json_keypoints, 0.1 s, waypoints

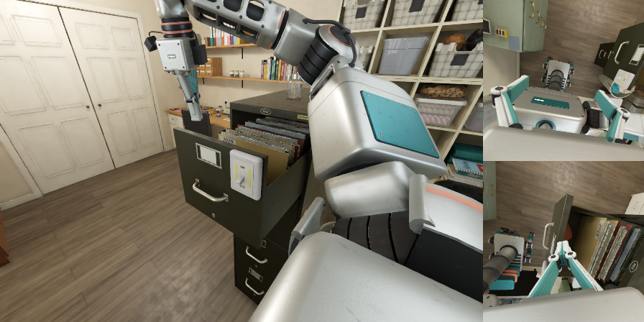R 515 -397 345, 7 -18 -98, 43 -88 19, 0. L 342 -26 515, 0 0 -100, 0 -100 0, 144. Camera 98 -72 470, 55 -69 -46, -78 -62 0
{"right": {"points": [506.3, -375.2, 462.4, 510.5, -388.1, 342.7, 519.0, -405.8, 346.6]}, "left": {"points": [342.3, -26.1, 634.7, 342.4, -108.1, 514.7, 342.2, 55.9, 514.7]}}

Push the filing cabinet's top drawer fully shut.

{"right": {"points": [536.2, -310.4, 454.5, 541.8, -325.3, 335.1, 550.0, -343.0, 339.4]}, "left": {"points": [342.1, -25.5, 634.1, 342.3, -107.5, 514.1, 342.1, 56.5, 514.0]}}
